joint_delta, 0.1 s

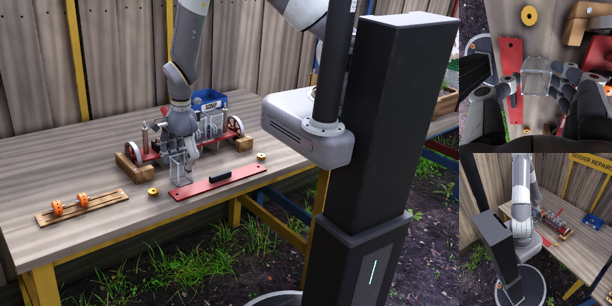R joints -55 44 -18 122 35 23 -9, 395 272 80, 0 1 -100, 99 10 0, 53, tips 0 -39 176, 30 37 178, 0 37 178, -30 38 178. Torso joints 899. Base. Camera -634 756 719, 74 -48 -47, -52 -85 4

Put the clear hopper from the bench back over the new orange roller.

R500500500500500500500495t500503500i500497500m500497500r500497500 B500500500
